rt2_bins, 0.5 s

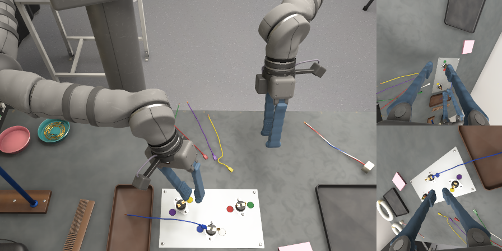R 664 66 85, 34 24 -91, -57 -72 -40, 18. L 606 279 149, 42 -11 -90, 87 -25 43, 36. Camera 950 -39 805, -54 17 -82, 30 95 0

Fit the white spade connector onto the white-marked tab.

0 108 138 127 94 141 190 218 110 109 146 146 64 152 180
